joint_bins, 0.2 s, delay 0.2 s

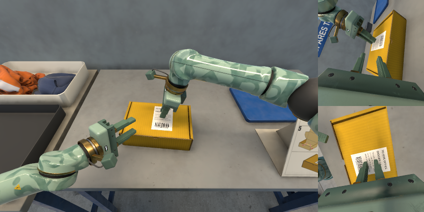R joints 88 21 -86 88 113 -91 9, 509 -17 109, 3 26 -96, 100 -10 0, 18. L joints 31 56 -60 139 1 -41 -11, 423 88 137, 73 -63 -25, -30 3 -95, 34. Torso joints 337. Base. Head 0 46. Camera 148 0 515, 70 0 -72, 0 -100 0

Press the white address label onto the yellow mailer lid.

124 129 126 132 122 132 130 42 135 148 129 114 125 177 122 94 128 128 128 128 128 128
